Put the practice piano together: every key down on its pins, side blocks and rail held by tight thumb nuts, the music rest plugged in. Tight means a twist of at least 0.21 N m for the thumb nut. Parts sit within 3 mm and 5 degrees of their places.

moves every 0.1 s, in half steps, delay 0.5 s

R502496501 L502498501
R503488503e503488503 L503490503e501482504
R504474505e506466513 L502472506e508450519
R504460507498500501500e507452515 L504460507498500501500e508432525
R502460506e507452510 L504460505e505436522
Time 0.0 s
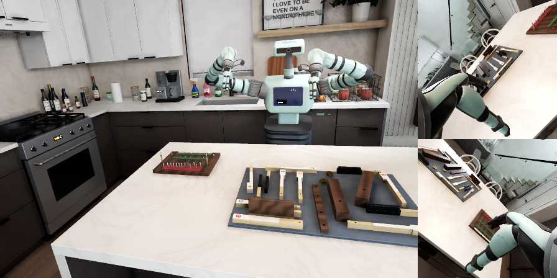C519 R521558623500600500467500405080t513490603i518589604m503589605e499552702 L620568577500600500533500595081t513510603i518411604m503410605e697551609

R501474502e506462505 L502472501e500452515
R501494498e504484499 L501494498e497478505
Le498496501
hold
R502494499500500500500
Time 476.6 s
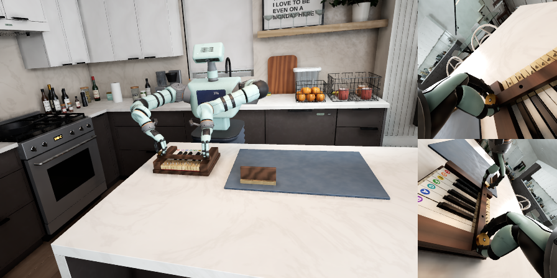C519 R431616546499600500562501422020t511521604i520554605m505554605e391573632 L486617531500600500517499599020t514477605i521445606m506444605e560557579

R506498505501586502500 L502496501501586502500
R506498505501590502500 L502496501501588502500t498489497
R505496503500596500500 L502496501501588502500
R505496503500598500500e581478451 L502496501501586502500
R503496503501592502500 L501496504500578500500
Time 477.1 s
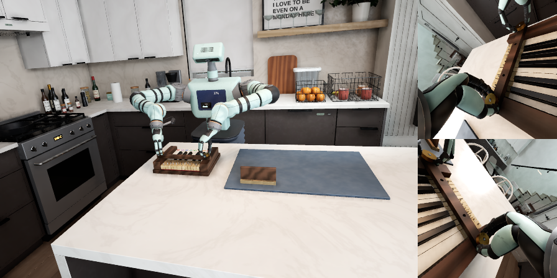C519 R431616547500600500483500401020t512522604i520555606m505555606e392563631 L486617531500600500581499558020t515477605i521445606m506444605e570564580

R505496503501558502500 L501496504498548501500
L501496504499518502500
R506496505501504502500 L501496504500504500500t498491498i499506498
Lt498490497
R505496503 Lt498491497
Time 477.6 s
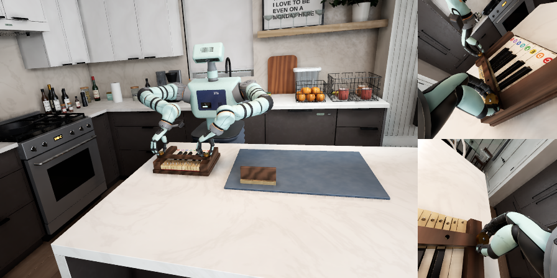C519 R431616547501600500414501450020t513522604i520555606m505554605e409558620 L486617531500600501599500483020t514477605i521445606m506444605e558574579

Rt502507498i499493498m500495498 Lt498494498i499503499m500502499
R503496503500498500500t501502499i500498499m500498499 L501494504500498500500t499498500i500501500m500501500
R503494503500490500500t500499500i500501500m500501500 L501494504500490500500t500501500i500499500m500499500
R503494503500454500500t500499500i500501500m500501500 L501494504500456500500t500501500i500499500m500499500
R503496503499418498500t500498500i500502500m500502500 L501496504500420500500t500501500i500498500m500498500e566478503
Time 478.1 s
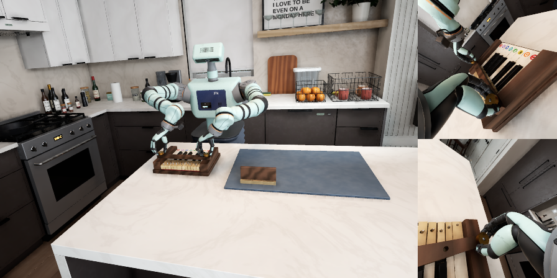C519 R431616547500600500409500458020t513522604i520555606m505554605e412557619 L486617531500600500597500475020t514477604i521445606m506444605e555574579

R501496504499402498500t500497500i500502500m500502500 L501496504500406500500t500502500i500498500m500498500
R499496504500400500500t500494500i499506499m500506499 L501496504498402501500t500506500i500493500m500494500
R501498502499400498500t500494500i499508499m500508499 L501496504499402502500t500507500m500494500
R501498502499402498500t500496500i500506499m500507499 L499496504501406502500t499505500i499495500m500496500
R498498501499402498500i500502500m500503500 L499498502501408502500
R496498501499402498500 L499498502500406500500
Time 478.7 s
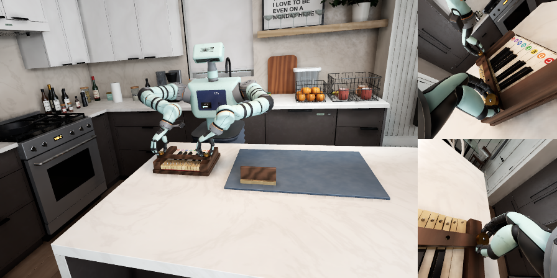C519 R432616547500600501435500424025t513520604i520558606m505558606e400560626 L486616531501600501599499516025t514479605i521442606m506442605e567569579

R496498501499402498500m500498500 L501496502499404498500
R501498502501402498500i500499500 L501496502499402498500
R502498501501402498500m500499500 L501496502499402498500e407474503
R502498501499402498500 L501496502499400498500
R502496501499412498500 L501496504499400498500
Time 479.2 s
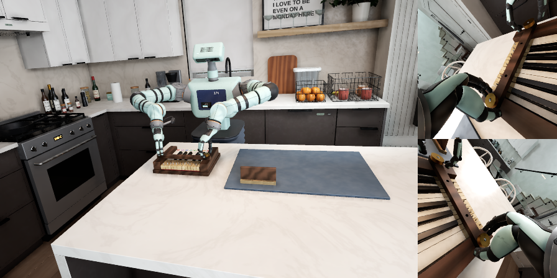C519 R432616547499600501523501403038t512515604i520565605m505566605e389568634 L486616532499600501549500587037t513486605i520436606m506436605e565557580

R503496503500426500500 L501496504499408498500
R506498505501452502500 L502496506499438498500
R506498507501476502500 L504498505501468498500
R506498507501490502500
hold
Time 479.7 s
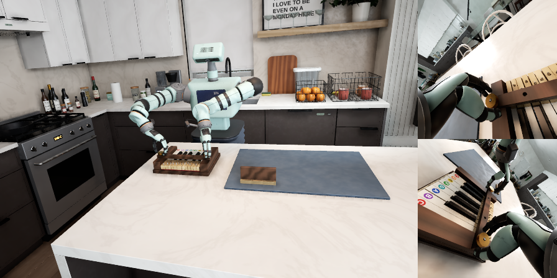C519 R431616546500600500591500459037t512514604i520564605m505564605e402575624 L486616531499600500459499591037t513486605i520436606m506436605e542551581

L499498504500500500500
hold
Rt500502500i500498500m500497500 Lt500495500i500504500m500503500
R502496506t500505500i500495500m500495500 L503496503t500493500i500506500m500505500
Li500506500
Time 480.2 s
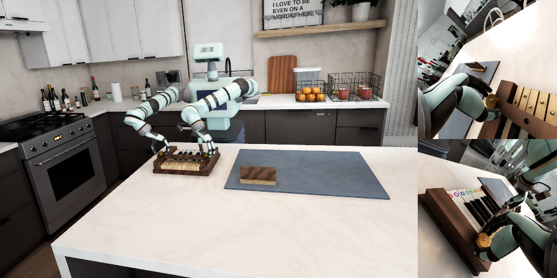C519 R432616546501600500599499490037t512514604i520564605m505564605e413573618 L487616531500600500427500568037t513486605i520436606m506436605e533552583

Rt500504500i500496500m500495500 Lt500494500i500507500m500505500
Rt500504500i500496500m500495500 Lt500495500i500507500m500505500
Ri500496500m500495500 Lt500500499i500507499m500505500
Rt500499500i500496500m500495500 Li500502499m500505500
Rt500498500i500496500m500495500 Lt500498499i500504499m499500500
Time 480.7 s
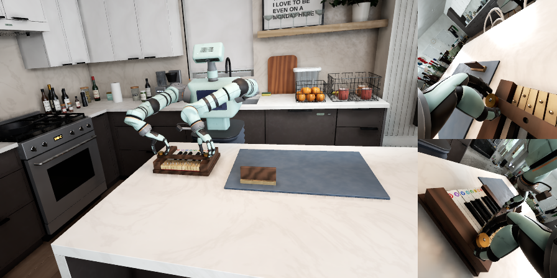C519 R431616546501600500599500490031t513517604i520561605m505561605e413573618 L486617531500600500427500568029t513481605i520440606m506439605e533551583

Ri500496500m500501500 Lt501487497i499508498m499503498
Ri500495500m500501500 Lt502478494i498512497m499507497
Rt500505500i500499500m500497499
Rt501514497i499495498m500492497 Li498512496
Rt501516496i499494497m500491497 Li498513496
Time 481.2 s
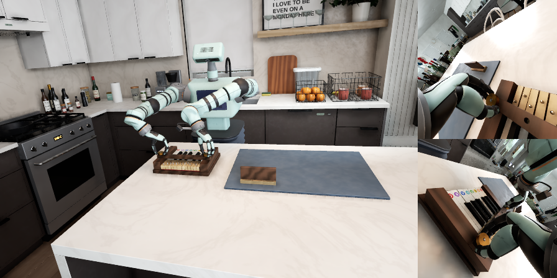C519 R432616546500600500599500490024t512519604i520556605m505555605e413573618 L487617531500600500427500568023t513480604i520444606m506445605e533552583

Rt502516496i499492497m500491497 Lt502482494
Rt502516495i499491497m499491496
R502496506498504501500 L501496502500504500500
R502496506498522501500 L501496502500526500500
R502496506500544500500 L501496502500548500500t502480494
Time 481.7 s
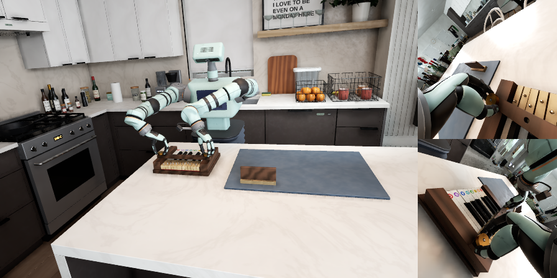C519 R432616546500600500599500490020t512520604i520554605m506553605e413573618 L487617532500600500427500568019t513477604i520445606m505447605e533552583

R502496506500556500500t503518495 L501498502500560500500t502478493i498514496m500507497
R502496506500562500500t504520494i498491497m500490496 L501496502500564500500t502482494i499512496m501506497
R500496506499568498500t505523493i498490497m500489496 L503496503501566502500t502481494i499513496
R502496506499568498500t505524492i498489496m500488495 L503496503501562502500t502478493i498515495m500507497
R502496506499544498500 L501496504498540501500t502480494i498513496m500506498
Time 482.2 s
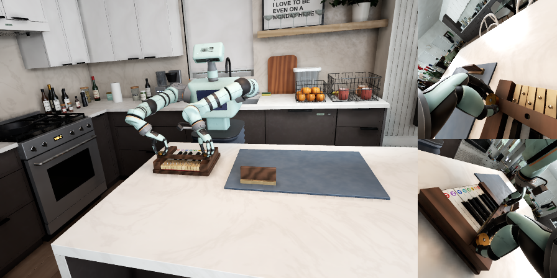C519 R432616546500600500596500473019t511521604i520553605m505553605e405575623 L486617531500600500441500581019t513477604i520445606m504447605e538551582

Rt505523492i498488496m500487494 Lt501481494
Lt501478492i498515495m500507497
Lt501476491i498516495m500508497
R502496506500506500500 L499496504501504502500t501474490i497516494m500509496
R502496506500532500500 L499496504501530502500
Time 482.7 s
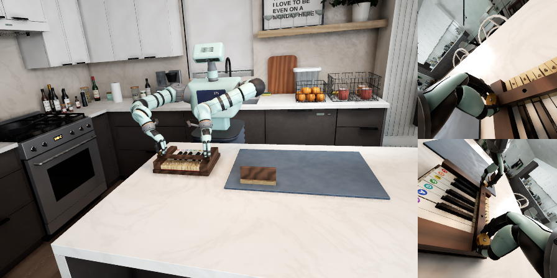C519 R432616546500600500568500427019t511521604i520553605m505553605e392574632 L487617531500600499490501600019t514477604i520445606m505447604e553553579

R504496505500554500500 L499496502500554500500
R504496505500540500500t507523492 L501496504500540500500
L501496504500514500500
hold
hold
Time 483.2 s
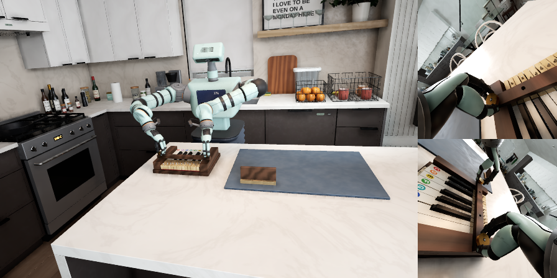C519 R431616546500600500559500419019t511521604i520553605m506553605e390573633 L487617531500600500501500600019t514477604i520445606m505447604e557554579

R504496505500532500500 L499496504500532500500
R504496505500558500500 L499496504500558500500
R506494505500542500500 L501496504501542502500t499475490
hold
hold
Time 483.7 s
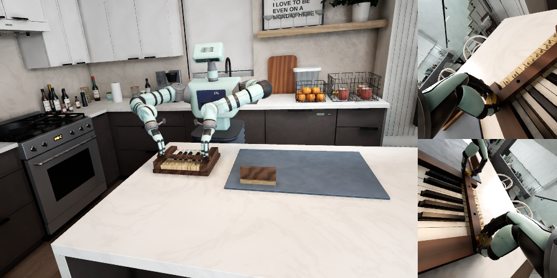C519 R431616546500600500544500410019t512521604i520553605m506553605e389571634 L487617531500600500519500598019t515477604i519444606m505447604e561555579

Lt497475490i499518494m500507497
R506496505500504500500 L500496506500504500500
R506496505500518500500 L500496506500520500500e504502501
R506496505500530500500 L500496506500532500500t496475491
R506494505500522500500 L499496504500522500500
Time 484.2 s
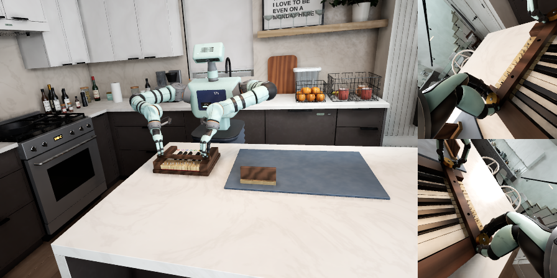C519 R431616546500600500518500402019t512521604i520553605m506553605e389567634 L487617531500600500545500589018t516477604i519444606m505448604e566558580

hold
R506496505500502500500 L499496504500502500500t495476491i496516495
hold
hold
Rt506518495i498491497m499490496 Lt497481493i497512496m500506497
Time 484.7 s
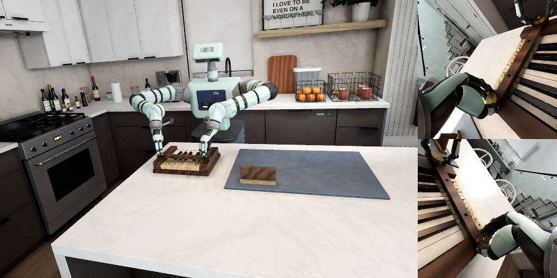C519 R431616547499600500503500400019t512521604i520553605m506553605e390566633 L487617531500600500558500582018t516476604i522445606m505447604e568558580

Rt502506499i499497499m499496499 Lt498493498i499504499m500502499
Rt500499500i500501500m500501500 Lt500501500i500499500m500499500
Rt500499500i500501500 Lt500501500i500499500
Rt500498500i500501500m501501500 Lt499502500i500499500m501498500
Rt501498500i500502500m501501500 Lt499502500i500498500m500498500
Rt501495500i500506500m500506499 Lt499505500i500494499m500494500
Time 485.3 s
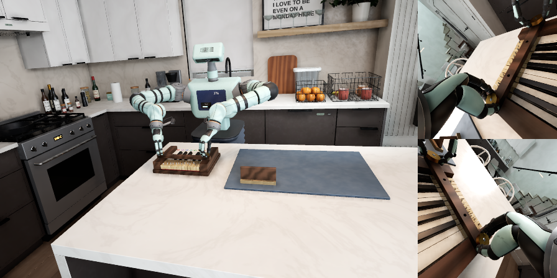C519 R431616547499600500502500400019t512521604i520553605m506553605e390566633 L487617531500600500558500581018t516477604i522445606m504447604e568558580

Rt501494500i500508500m500509499 Lt498507500i499492499m501490500
Rt501496500m499510499 Li499494499m501489500
Rm499504500 Lt498503500i498497500m501495501
Li499500500m500500501
Rm500498500 Lm500502500
